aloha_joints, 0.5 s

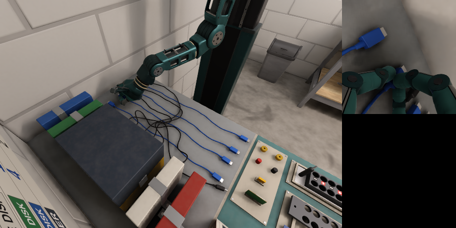R joints 23 0 82 -6 -41 110, 422 -261 19, 6 -75 -65, -84 -40 38, 4, tips 0 -14 152, 0 0 144, -14 8 152. Torso joints 771. Base. Camera 740 236 542, -53 -36 -77, -59 81 3
[0.407, 0.008, 1.437, -0.096, -0.719, 1.911, 0.03, 0.000, -0.014, 0.152, 0.000, 0.000, 0.144, -0.014, 0.008, 0.152, 0.771, 0.000, 0.000, 0.000]

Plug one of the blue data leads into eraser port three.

[0.414, -0.047, 1.584, 0.011, -0.811, 1.760, 0.00, 0.000, -0.003, 0.147, 0.003, 0.002, 0.146, -0.001, 0.000, 0.144, 0.771, 0.000, 0.000, 0.000]
